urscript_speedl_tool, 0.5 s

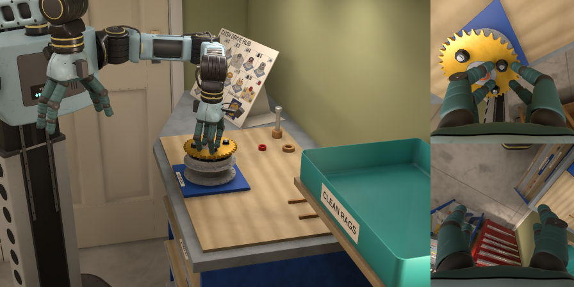R -277 413 1046, 0 100 0, 72 0 69, 112, tips 19 -66 131, 19 66 131, -19 66 131, -19 -66 131. L -18 647 1420, -7 100 1, -32 -1 -95, 25, tips 18 21 131, 19 -21 131, -19 -20 131, -19 20 131. Base. Camera 785, 0 41 91, 100 0 0

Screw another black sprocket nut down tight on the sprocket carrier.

speedl(in_tool([0.000, 0.000, 0.000, 0.00, 0.00, 0.00]), a=5) # right
rq_move(0) # right
set_thumb([0.000, 0.000, 0.000]) # right
set_index([0.000, 0.000, 0.000]) # right
set_middle([0.000, 0.000, 0.000]) # right
set_ring([0.000, 0.000, 0.000]) # right
speedl(in_tool([0.018, 0.031, -0.001, -0.14, 0.01, -2.08]), a=5) # left
rq_move(198) # left
set_thumb([0.000, 0.000, 0.000]) # left
set_index([0.000, 0.000, 0.000]) # left
set_middle([0.000, 0.000, 0.000]) # left
set_ring([0.000, 0.000, 0.000]) # left
set_base([0.000, 0.000, 0.000])
